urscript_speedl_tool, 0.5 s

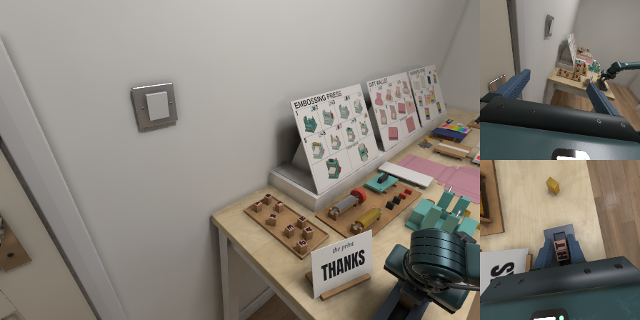R 365 473 290, 37 88 30, 62 0 -78, 30. L -354 212 177, 65 9 75, 76 2 -65, 110. Base. Camera 516, 0 49 87, 100 0 0

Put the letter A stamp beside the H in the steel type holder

speedl(in_tool([0.026, -0.004, -0.049, 0.03, -0.02, -0.08]), a=5) # right
rq_move(186) # right
speedl(in_tool([0.000, 0.000, 0.000, 0.00, 0.00, 0.00]), a=5) # left
rq_move(0) # left
set_base([0.000, 0.000, 0.000])
